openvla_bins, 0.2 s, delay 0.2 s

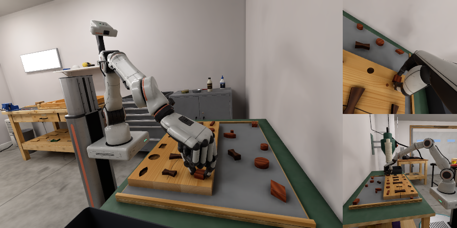R 88 173 531, 15 96 22, 86 -2 -50, 12, tips 22 44 176, 22 89 178, 9 64 89, -15 61 79, -31 59 72. Base. Camera 369, -10 -96 -25

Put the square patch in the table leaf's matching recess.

128 128 128 128 128 128 25 128 124 128 128 133 129 128 128 128 128 128 128 128 128 128 128 128 128
